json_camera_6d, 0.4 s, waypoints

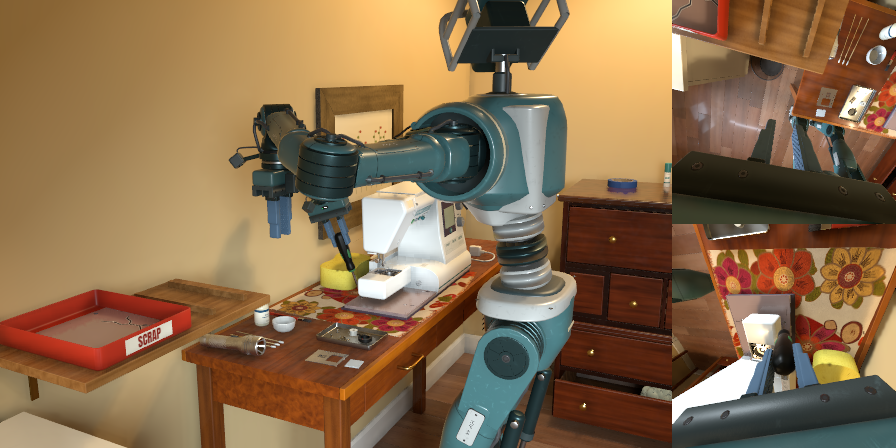R 14 46 1864, 34 91 22, -90 24 37, 25. L -107 11 1318, 1 98 22, 48 -20 85, 24. Base. Camera 1382, -2 -98 -21
{"right": {"position": [0.014, 0.046, 1.864], "rotation": [-0.285, 0.324, -0.902, -0.897, 0.241, 0.370], "gripper": 0.025}, "left": {"position": [-0.107, 0.011, 1.318], "rotation": [-0.877, -0.094, 0.472, 0.481, -0.196, 0.854], "gripper": 0.024}, "base": [0.000, 0.000, 0.000]}

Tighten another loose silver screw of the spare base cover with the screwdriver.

{"right": {"position": [0.015, 0.045, 1.864], "rotation": [0.521, 0.012, -0.854, -0.784, 0.403, -0.472], "gripper": 0.000}, "left": {"position": [-0.107, 0.012, 1.318], "rotation": [-0.877, -0.094, 0.472, 0.481, -0.196, 0.854], "gripper": 0.025}, "base": [0.000, 0.000, 0.000]}
